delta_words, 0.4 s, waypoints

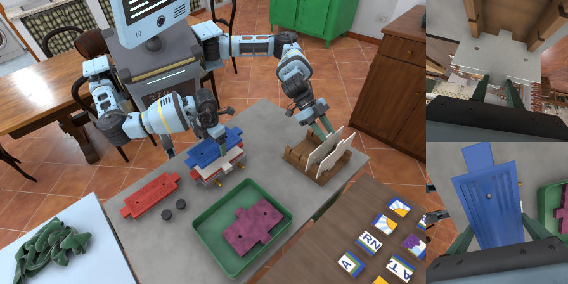R -90 672 596, 0 100 -1, 61 -1 -79, 100. L 318 650 578, 47 64 -61, 79 0 61, 35. Base. Camera 810, -11 73 67, 99 14 0

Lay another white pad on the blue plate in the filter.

R down 35 tipaway 1 close 10 L up 40 tipaway 0 close 10 B500500500
